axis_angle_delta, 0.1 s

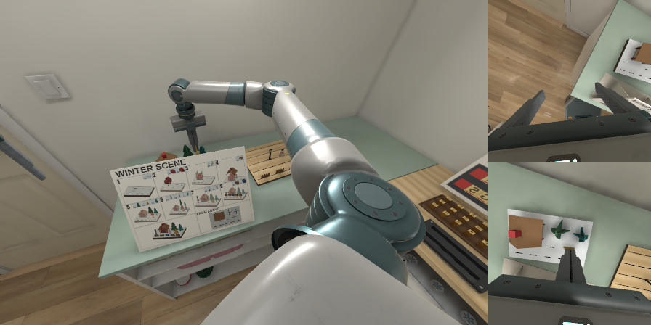R 682 -345 141, 1 0 -100, -34 -94 -1, 2. L 684 160 309, 0 0 -100, 9 -100 -1, 128. Base. Head -47 44. Camera 113 -61 628, 49 -53 -70, -73 -68 0

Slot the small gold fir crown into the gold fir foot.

right position: 0.0 -0.1 -0.3; rotation: -0.56 0.82 0.04 0.5; gripper: 0.0
left position: 0.0 0.0 0.0
base: 0.0 0.0 0.0
head: 0.1 0.0
